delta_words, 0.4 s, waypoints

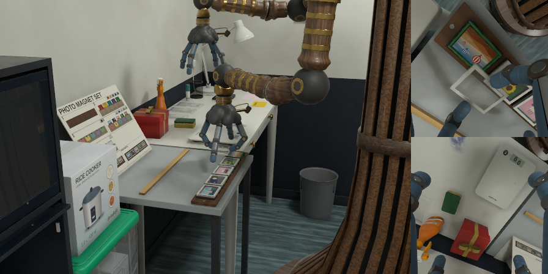R -11 329 2039, 0 100 0, -53 0 -85, 195, tips 0 -110 179, 109 0 179, 0 109 179, -109 0 179. L 64 578 1655, -1 100 0, 96 1 -28, 49, tips 0 35 165, 135 0 166, 0 -34 165, -135 0 166. Base. Camera 631, 0 30 95, 100 0 0

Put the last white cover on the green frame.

R right 0 tipaway 0 L right 51 down 11 away 34 tipright 1 close 2t500499500i500500500m500502499r500500500 B500500500
